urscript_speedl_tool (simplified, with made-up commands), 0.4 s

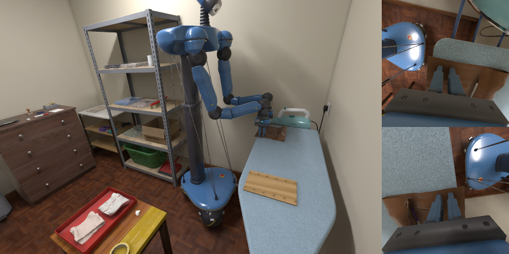R 458 582 1080, 3 100 -2, -87 4 50, 16. L 539 580 1221, 3 100 -1, 87 -3 -50, 16. Base. Camera 1476, -3 41 91, 100 8 0

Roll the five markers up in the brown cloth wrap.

right: speedl(in_tool([0.000, 0.021, -0.041, 0.52, 0.01, 0.00]), a=5)
right: rq_move(176)
left: speedl(in_tool([0.003, -0.021, -0.042, -0.53, -0.01, -0.01]), a=5)
left: rq_move(179)
set_base([-0.001, 0.000, 0.000])
